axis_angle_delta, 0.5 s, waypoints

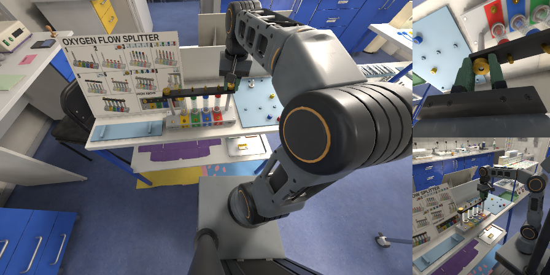R 433 70 165, -1 0 -100, 7 100 0, 27. Base. Camera 8 166 495, 52 -1 -86, -1 -100 0

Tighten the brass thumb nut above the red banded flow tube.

position: 0.0 0.0 0.0; rotation: 0.00 0.00 -1.00 35.8; gripper: 2.0
base: 0.0 0.0 0.0
